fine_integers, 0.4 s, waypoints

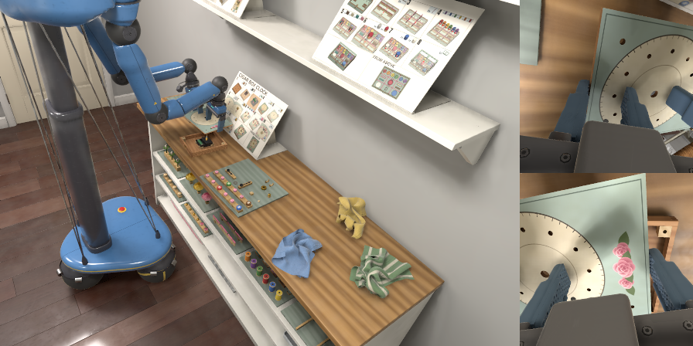R 489 -190 905, 0 15 -99, 0 -99 -15, 90. L 489 -44 906, 0 -34 -94, 0 -94 34, 38. Base. Camera -443 -1490 1862, 56 56 -61, 76 -64 10
48897,-19032,90516,-29873,-23,-8,8977,48885,-4416,90644,27999,72,7,3842,0,0,0

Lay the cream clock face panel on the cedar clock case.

48940,-18752,90524,-29785,-46,-2,8800,48840,-4654,90731,27899,38,12,3672,103,-209,-172
